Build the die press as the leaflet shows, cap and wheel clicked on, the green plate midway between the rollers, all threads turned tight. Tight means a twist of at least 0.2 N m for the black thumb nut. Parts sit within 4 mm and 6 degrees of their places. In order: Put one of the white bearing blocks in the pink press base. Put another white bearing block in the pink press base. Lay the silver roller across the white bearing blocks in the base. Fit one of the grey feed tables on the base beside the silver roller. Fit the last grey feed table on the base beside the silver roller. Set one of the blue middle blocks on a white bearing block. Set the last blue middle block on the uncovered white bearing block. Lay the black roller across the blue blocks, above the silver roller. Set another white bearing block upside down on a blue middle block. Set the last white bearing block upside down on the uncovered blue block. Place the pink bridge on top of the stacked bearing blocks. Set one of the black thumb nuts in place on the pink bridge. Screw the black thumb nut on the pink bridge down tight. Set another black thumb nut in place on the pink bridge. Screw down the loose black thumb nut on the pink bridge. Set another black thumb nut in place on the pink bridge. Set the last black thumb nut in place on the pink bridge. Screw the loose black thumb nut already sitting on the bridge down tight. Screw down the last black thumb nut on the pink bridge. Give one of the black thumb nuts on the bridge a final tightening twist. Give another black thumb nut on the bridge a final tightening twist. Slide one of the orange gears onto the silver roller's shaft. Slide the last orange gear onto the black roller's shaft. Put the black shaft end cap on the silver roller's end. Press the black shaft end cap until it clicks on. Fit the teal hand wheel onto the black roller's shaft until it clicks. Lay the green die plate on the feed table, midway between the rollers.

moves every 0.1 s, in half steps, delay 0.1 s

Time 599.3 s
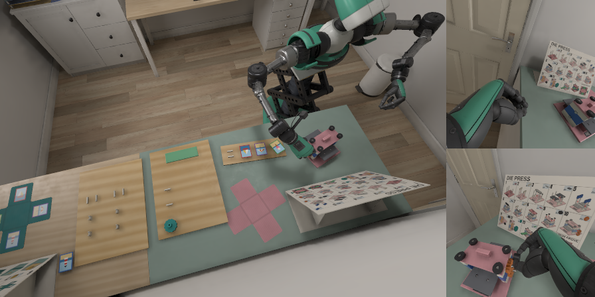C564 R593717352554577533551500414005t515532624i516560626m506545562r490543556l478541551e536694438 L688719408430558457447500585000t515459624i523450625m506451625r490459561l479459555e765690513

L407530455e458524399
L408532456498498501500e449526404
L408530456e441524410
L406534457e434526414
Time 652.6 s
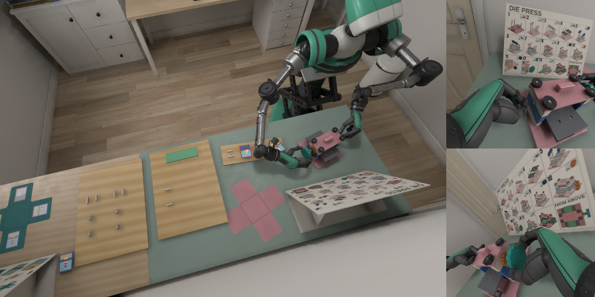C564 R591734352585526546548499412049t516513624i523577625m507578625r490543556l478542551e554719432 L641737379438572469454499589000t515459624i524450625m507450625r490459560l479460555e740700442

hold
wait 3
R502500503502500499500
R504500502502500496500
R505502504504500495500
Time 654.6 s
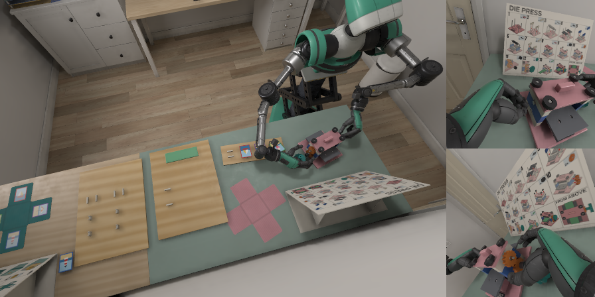C564 R593735352586520547548500412068t515504624i524587625m507587625r490541558l478540552e554721433 L641737379438572469454499589000t515459624i524450625m507450625r490459560l479460555e740700442

Rr500498503l500499505
Rt500501500r500498503
R496498498r500499503
R489498496r500500502
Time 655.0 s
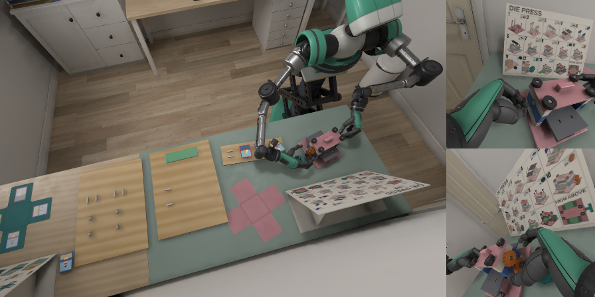C564 R593735352586520547548500412070t515504624i524589625m507589625r490539563l478538559e554721433 L641737379438572469454499589000t515459624i524450625m507450625r490459560l479460555e740700442

R481500491
R476500488r500501501
R475498493497500502500r500501501
R476498501495500506500r500501501
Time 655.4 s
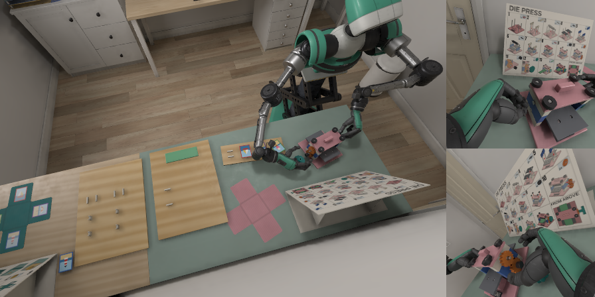C564 R589735351586520547548500412069t515504624i524589625m507589625r490539565l478539560e558720429 L641737379438572469454499589000t515459624i524450625m507450625r490459560l479460555e740700442

R475500516492502513500
R475502531491502519500
R481502539490502520500
R489500536490502520500
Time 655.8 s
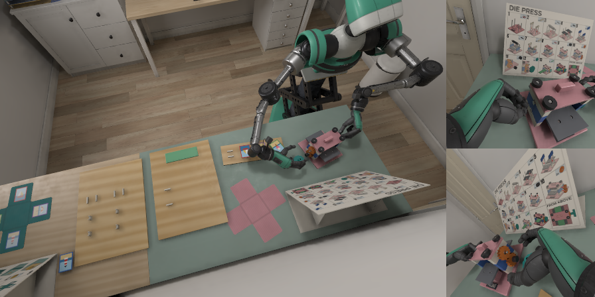C564 R583736353584530545547500412069t515505624i524589625m507589625r490540566l478539560e552719433 L641737379438572469454499589000t515459624i524450625m507450625r490459560l479460555e740700442

R498500524494500512500
R502500513496500505500
hold
hold
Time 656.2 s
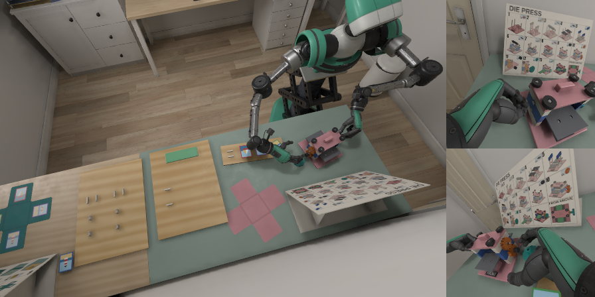C564 R582736359581541542546499411069t515505624i524589625m507589625r490540566l478539560e545717441 L641737379438572469454499589000t515459624i524450625m507450625r490459560l479460555e740700442

hold
R501498502
hold
hold
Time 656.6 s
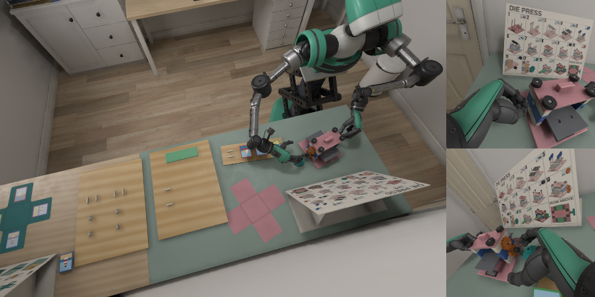C564 R583736359581541542546499411069t515505624i524589625m507589625r490540566l478539560e544717442 L641737379438572469454499589000t515459624i524450625m507450625r490459560l479460555e740700442

hold
R501500502
R505500504
R510500507 L496500498
R513498508 L492502496
R513498508 L488504494497500500500
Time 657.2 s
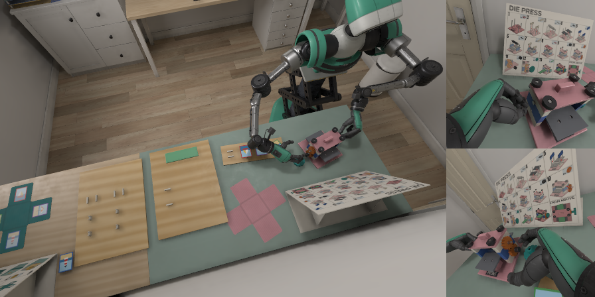C564 R583737359581541542546499411069t515505624i524589625m507589625r490540566l478539560e544717443 L641737379438572469454499589000t515459624i524450625m507450625r490459560l479460555e739700442

R512498506 L485504494
R512498506 L485504496
R512500506 L488500497
R509500506 L489500498i499501500
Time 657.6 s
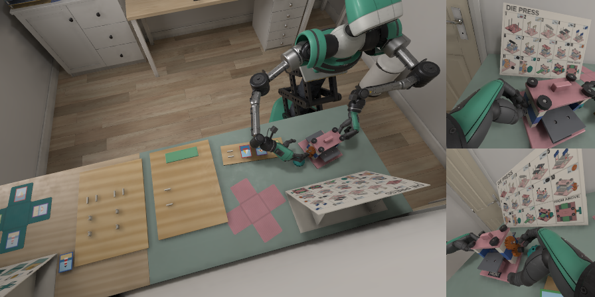C564 R586736361581541542546499411069t515505624i524589625m507589625r490540566l478539560e542716445 L638738377438572468453500589000t515459624i524451625m507450625r490459560l479460555e737701441

R502500503 L487500500
hold
hold
hold
